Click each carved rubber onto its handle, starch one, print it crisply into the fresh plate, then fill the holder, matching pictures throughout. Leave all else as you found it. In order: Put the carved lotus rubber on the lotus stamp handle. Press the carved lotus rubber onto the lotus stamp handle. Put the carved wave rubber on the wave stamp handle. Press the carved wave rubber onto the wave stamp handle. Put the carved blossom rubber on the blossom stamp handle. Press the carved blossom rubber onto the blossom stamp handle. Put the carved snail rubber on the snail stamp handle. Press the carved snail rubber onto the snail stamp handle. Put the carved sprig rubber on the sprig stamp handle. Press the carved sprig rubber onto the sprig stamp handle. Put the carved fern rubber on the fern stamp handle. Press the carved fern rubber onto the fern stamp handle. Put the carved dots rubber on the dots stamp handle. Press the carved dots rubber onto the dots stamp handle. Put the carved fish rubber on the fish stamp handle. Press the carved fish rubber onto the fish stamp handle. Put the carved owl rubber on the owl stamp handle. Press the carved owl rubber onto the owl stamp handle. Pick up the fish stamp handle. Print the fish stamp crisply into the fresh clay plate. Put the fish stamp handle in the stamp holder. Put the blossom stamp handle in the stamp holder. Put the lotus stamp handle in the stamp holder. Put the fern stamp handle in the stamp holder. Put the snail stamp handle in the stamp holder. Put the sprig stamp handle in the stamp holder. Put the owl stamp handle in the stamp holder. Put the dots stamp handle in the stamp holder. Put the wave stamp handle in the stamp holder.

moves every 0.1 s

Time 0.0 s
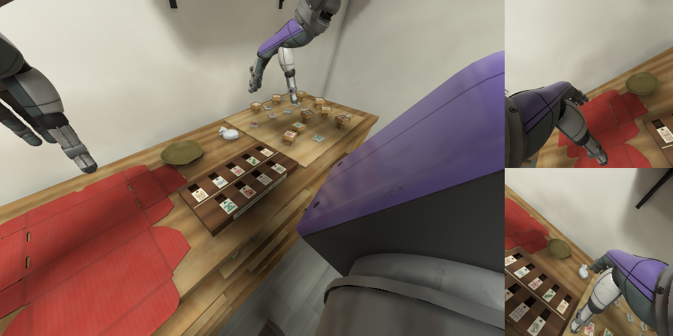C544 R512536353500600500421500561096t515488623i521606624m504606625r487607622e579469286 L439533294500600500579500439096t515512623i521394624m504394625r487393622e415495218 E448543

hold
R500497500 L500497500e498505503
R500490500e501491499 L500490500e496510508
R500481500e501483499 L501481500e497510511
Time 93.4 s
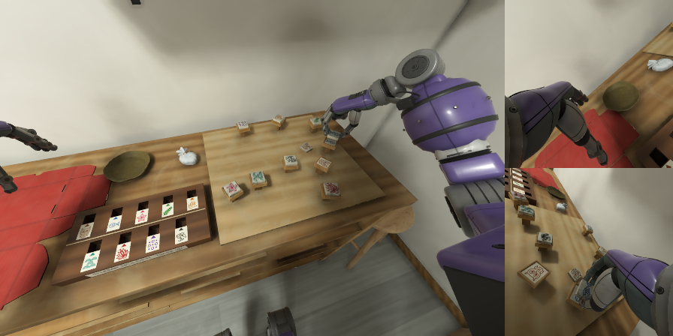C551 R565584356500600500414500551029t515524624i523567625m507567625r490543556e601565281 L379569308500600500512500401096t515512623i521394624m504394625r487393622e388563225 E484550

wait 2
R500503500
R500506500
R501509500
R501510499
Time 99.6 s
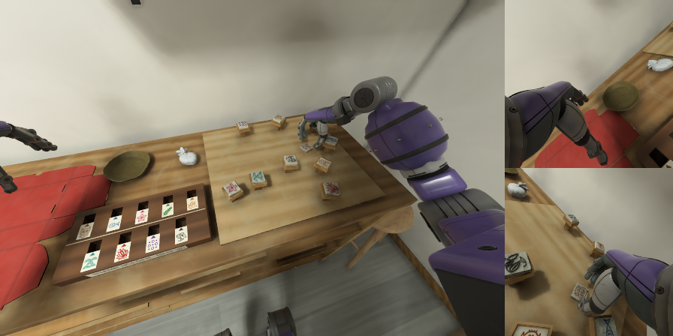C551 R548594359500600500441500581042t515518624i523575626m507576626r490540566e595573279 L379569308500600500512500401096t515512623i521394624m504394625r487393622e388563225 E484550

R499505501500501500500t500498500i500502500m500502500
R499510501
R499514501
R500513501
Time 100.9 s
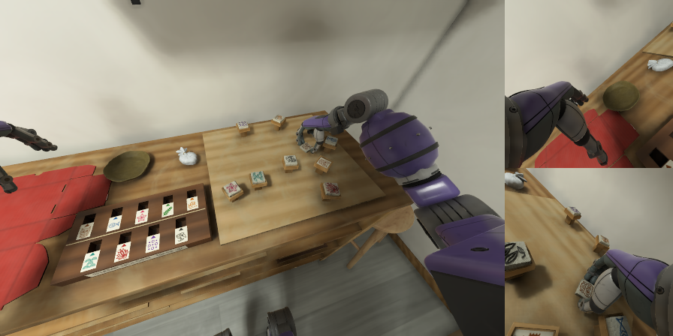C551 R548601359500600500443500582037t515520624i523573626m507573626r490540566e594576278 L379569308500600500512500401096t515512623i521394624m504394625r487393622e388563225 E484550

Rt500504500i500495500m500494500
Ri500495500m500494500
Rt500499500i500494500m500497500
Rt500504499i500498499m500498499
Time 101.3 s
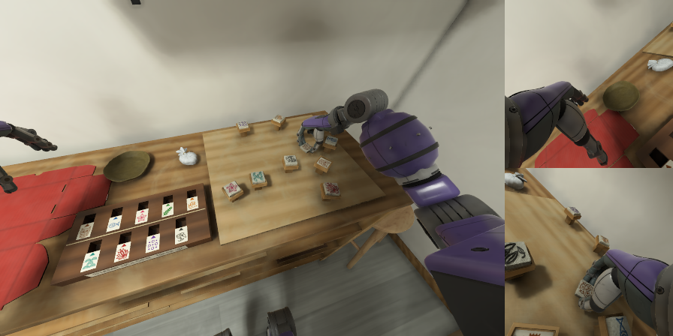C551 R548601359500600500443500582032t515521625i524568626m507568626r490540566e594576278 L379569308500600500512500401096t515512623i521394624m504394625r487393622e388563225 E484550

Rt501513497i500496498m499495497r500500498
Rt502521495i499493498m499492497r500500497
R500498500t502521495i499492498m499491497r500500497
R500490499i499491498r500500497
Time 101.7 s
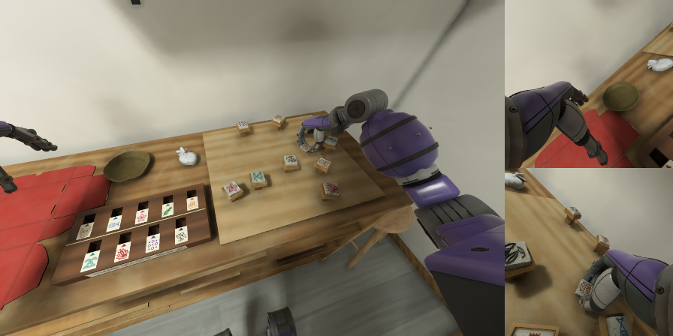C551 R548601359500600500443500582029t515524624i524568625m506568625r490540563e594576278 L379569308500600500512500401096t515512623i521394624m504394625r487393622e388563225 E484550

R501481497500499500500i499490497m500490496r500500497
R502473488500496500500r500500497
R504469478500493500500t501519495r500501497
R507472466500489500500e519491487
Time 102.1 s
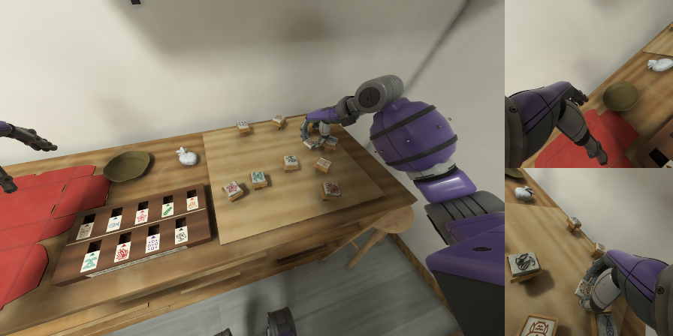C551 R549590355500600500438500579029t515524624i524567625m506567625r490540559e598572277 L379569308500600500512500401096t515512623i521394624m504394625r487393622e388563225 E484550

R508478458499486500500r500501498e521492480
R508483457499486500500e521493477
R507487463499488500500r500501498e517494480
R505496471499491500500
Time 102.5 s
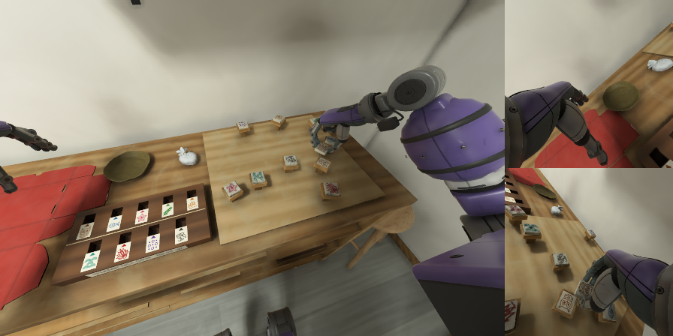C551 R552583338500600500425500566029t515524624i524567625m506567625r490542557e606569269 L379569308500600500512500401096t515512623i521394624m504394625r487393622e388563225 E484550

R504503481499493500500
R502505490
hold
hold
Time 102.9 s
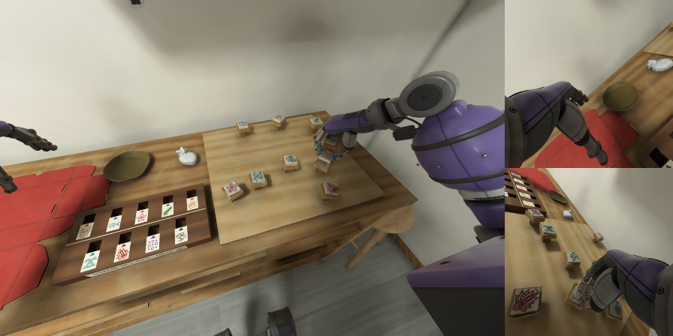C551 R553583333500600500421500562029t515524624i524567625m506567625r490542556e607570265 L379569308500600500512500401096t515512623i521394624m504394625r487393622e388563225 E484550

hold
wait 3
R501503501499500502500
R501506501499501504500
R501509501498501505500
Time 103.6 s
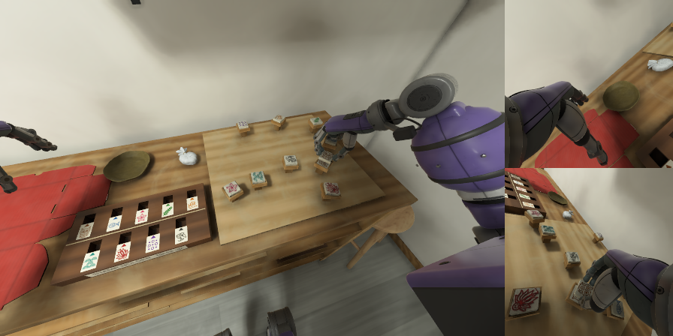C551 R553584333498600499421499562029t515524624i524567625m506567625r490542556e607571264 L379569308500600500512500401096t515512623i521394624m504394625r487393622e388563225 E484550

R501511501498501504500
R501510501
R501509501
R500506500
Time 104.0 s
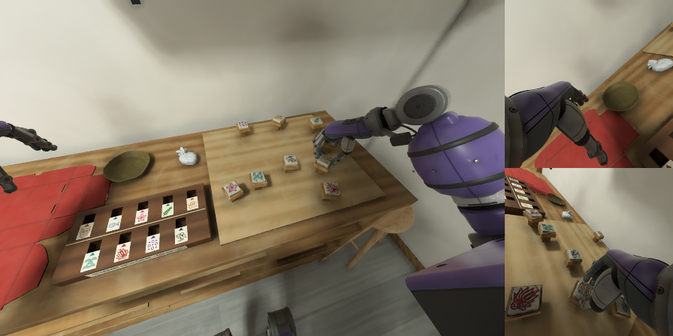C551 R553588333494600497422497563029t515524624i524567625m506567625r490542556e606573262 L379569308500600500512500401096t515512623i521394624m504394625r487393622e388563225 E484550

R500504500
hold
R500502500
hold
hold
R500500500
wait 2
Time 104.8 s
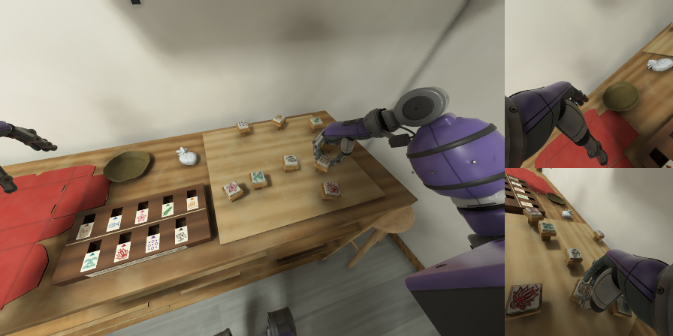C551 R554589334494600497422497563029t515524624i524567625m506567625r490542556e606573262 L379569308500600500512500401096t515512623i521394624m504394625r487393622e388563225 E484550

hold
R500500500t502520495m500491498r500501499
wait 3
Rt501514497i499493499m499493498
R500502500t500504499i500498499m500498499
Rt500499500i500501500m500501500
R500502500t500499500i500501500
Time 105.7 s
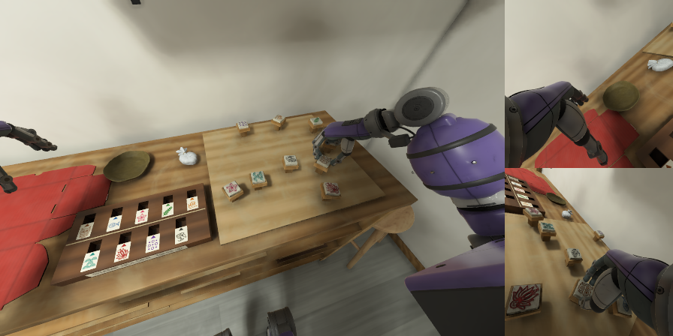C551 R554589334494600497422497563031t515522624i524568625m507568625r490543555e606573262 L379569308500600500512500401096t515512623i521394624m504394625r487393622e388563225 E484550

Rt500499500i500502500m500502500
Rt500498500i500502500m500503500
Rt500495500i500505500m500507500r500499502
Rt500496500r500498506
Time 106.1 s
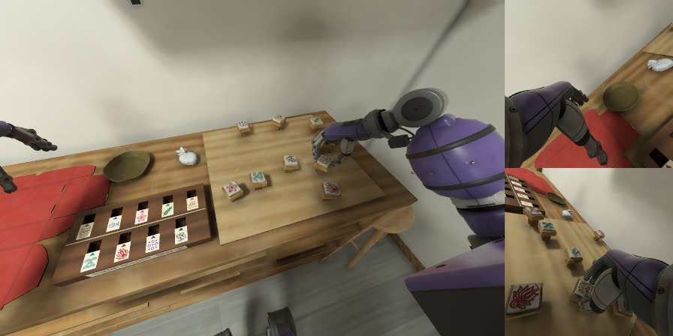C551 R554590334494600497422497563037t515520624i524571625m507572626r490543556e606573262 L379569308500600500512500401096t515512623i521394624m504394625r487393622e388563225 E484550

Rt500498500i500504500m500503500r500497507
Rr500498506
R499498500501500500500r500499505
R498491500504500499500r500500503
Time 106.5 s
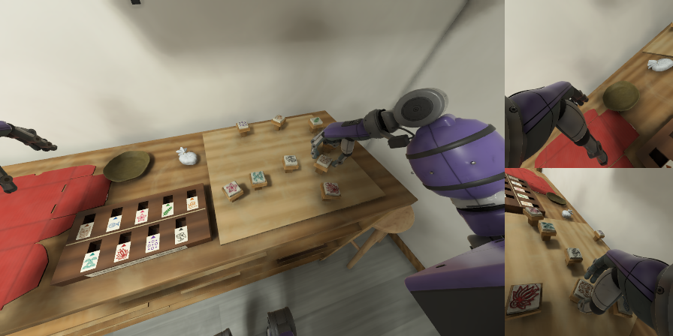C551 R553589334494600497422497563043t515518624i524575625m507575626r490540564e606573262 L379569308500600500512500401096t515512623i521394624m504394625r487393622e388563225 E484550

R496485502507500499500
R490486507507500501500r500500501
R485492511505500503500
R488500508
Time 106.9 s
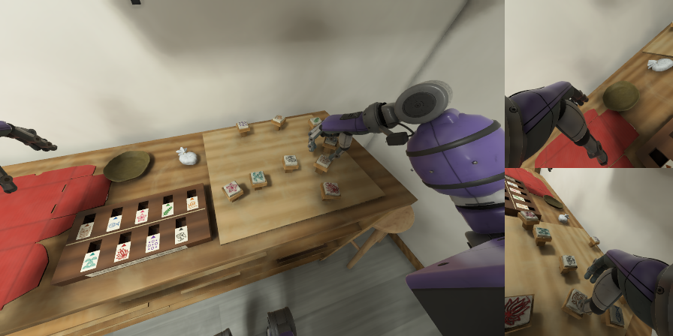C551 R550585336493600505422492562043t515518624i524575625m507575626r490540566e605573264 L379569308500600500512500401096t515512623i521394624m504394625r487393622e388563225 E484550

R495505503501500501500
R500510500
R501513499
R501514499
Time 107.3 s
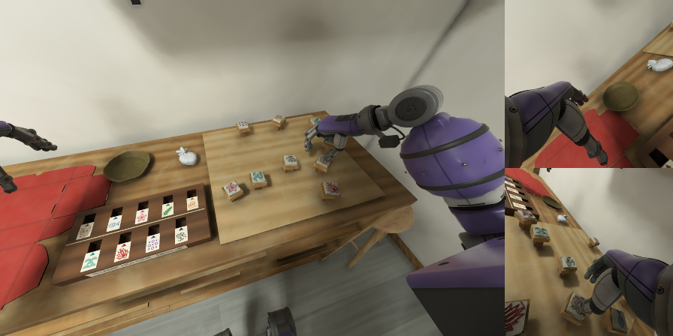C551 R548586337492599507422489562042t515518624i524575625m507575626r490540566e605575264 L379569308500600500512500401096t515512623i521394624m504394625r487393622e388563225 E484550

R501516500t500500501m499500500
hold
hold
Rt500498501
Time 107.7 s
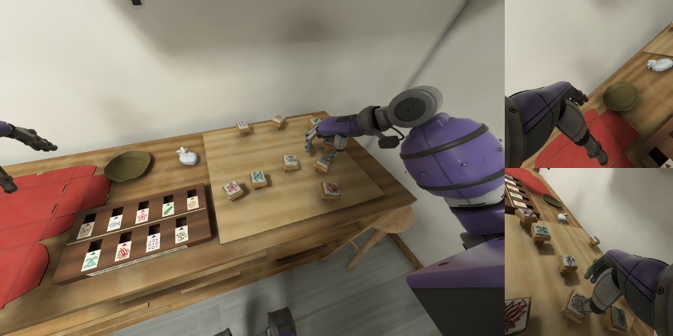C550 R549587337493600507422490562040t516520624i524575625m506575626r490540566e605574264 L379569308500600500512500401096t515512623i521394624m504394625r487393622e388563225 E484550

Rt499497501
R499513501
R499505500t499496502
R499496500
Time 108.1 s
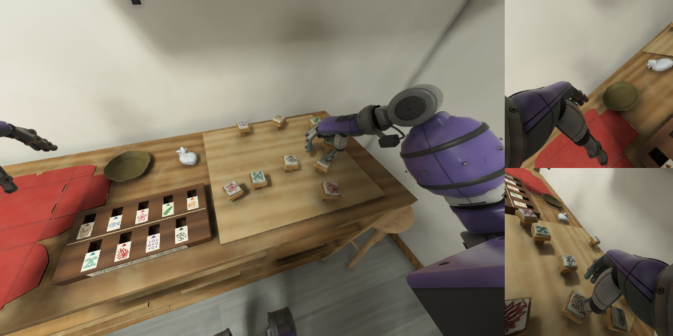C551 R549586337493600506422491562041t515519624i524575625m506575626r490540566e605574264 L379569308500600500512500401096t515512623i521394624m504394625r487393622e388563225 E484550

R499486501
R500479500
R500484499t500501499
Rt500502499
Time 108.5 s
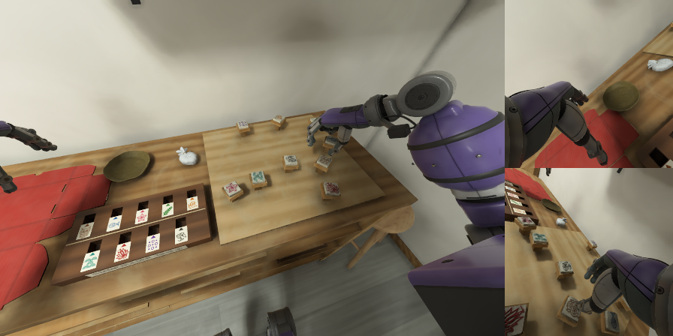C551 R549580337492599506422490562043t515517625i524575625m506575626r490540566e606571266 L379569308500600500512500401096t515512623i521394624m504394625r487393622e388563225 E484550

hold
hold
R506501508500499500500t500497500i500503501m500503500
R514501516499497499500t500494500i500506501m500506500
R522502526498495497500i500505500e498489518
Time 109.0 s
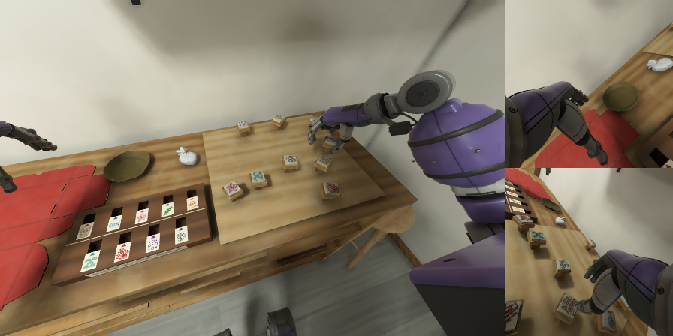C551 R551581340492600506421490561048t515516625i524578626m506578626r490540566e606570268 L379569308500600500512500401096t515512623i521394624m504394625r487393622e388563225 E484550

R527503531497494496500e496486523
R528503532497493496500e494485525
R526503530498494496500
R519508522498496497500
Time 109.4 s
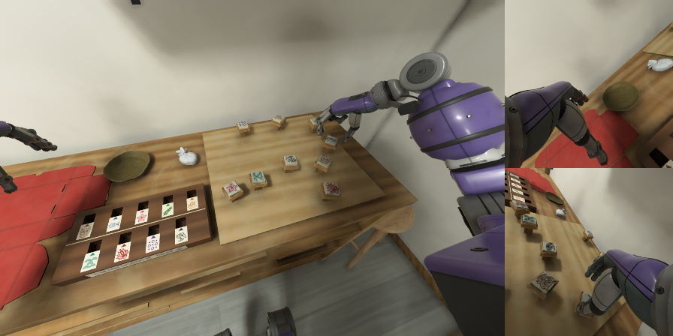C551 R562582352497600501415497553054t515513624i524581625m506581626r490540566e603565277 L379569308500600500512500401096t515512623i521394624m504394625r487393622e388563225 E484550

R512512514499497497500
R505509507
R502503502
hold
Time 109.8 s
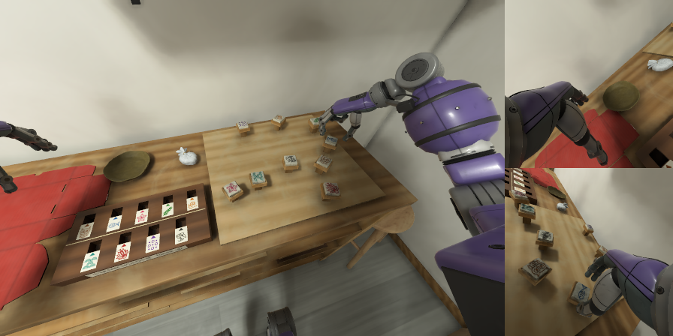C551 R566585356500600500414500551054t515513624i524581625m506581626r490540566e602564280 L379569308500600500512500401096t515512623i521394624m504394625r487393622e388563225 E484550

hold
hold
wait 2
R500506500500499500500
R500511500500498500500
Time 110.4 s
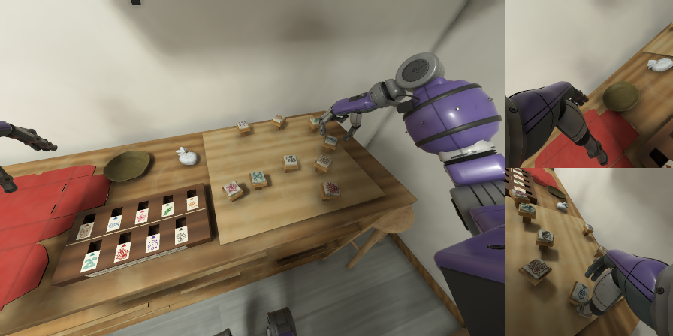C551 R566586356500600500414500551054t515513624i524581625m506581626r490540566e602564280 L379569308500600500512500401096t515512623i521394624m504394625r487393622e388563225 E484550

R500515500
R500514500500499500500
R500513500
R500509500
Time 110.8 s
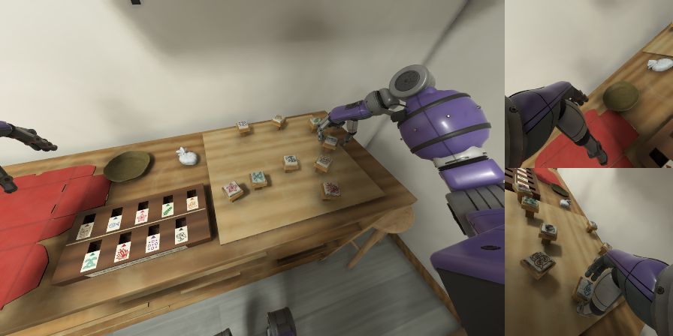C551 R566591356500600500413500549054t515513624i524581625m506581626r490540566e601566279 L379569308500600500512500401096t515512623i521394624m504394625r487393622e388563225 E484550

hold
hold
hold
Rt500507500i500495500m500494500
hold
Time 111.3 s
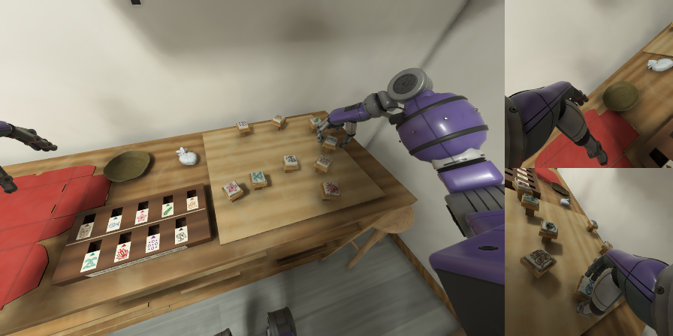C551 R566593356500600500413500549053t515513625i524581625m506581626r490540566e601566278 L379569308500600500512500401096t515512623i521394624m504394625r487393622e388563225 E484550

R500500499499499500500i500495500m500494500
Rt500504500i500495500m500494500
R500500500500500500500t500504500i500495500m500494500
Rt500499500i500495500m500499499
